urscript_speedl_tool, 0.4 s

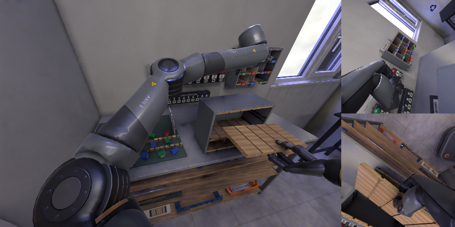R 405 333 298, -22 -8 97, -10 99 5, 7, tips 19 41 121, 25 65 125, 6 64 124, -14 64 122. L 356 147 640, -5 91 42, -58 32 -75, 0, tips 24 -43 81, 23 -47 124, 6 -44 75, -13 -40 66. Base. Head 44 33. Camera 550, 0 54 84, 100 0 0

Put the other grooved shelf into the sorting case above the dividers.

speedl(in_tool([0.009, 0.038, 0.054, 0.05, -0.07, -0.04]), a=5) # right
rq_move(255) # right
set_thumb([0.000, 0.000, 0.000]) # right
set_index([0.000, 0.000, 0.000]) # right
set_middle([0.000, 0.000, 0.000]) # right
set_ring([0.000, 0.000, 0.000]) # right
speedl(in_tool([-0.049, -0.070, 0.036, 0.59, -0.25, -0.91]), a=5) # left
rq_move(255) # left
set_thumb([0.000, 0.000, 0.000]) # left
set_index([0.000, 0.000, 0.000]) # left
set_middle([0.000, 0.000, 0.000]) # left
set_ring([0.000, 0.000, 0.000]) # left
set_base([0.000, 0.000, 0.000])
set_head([0.00, 0.00])
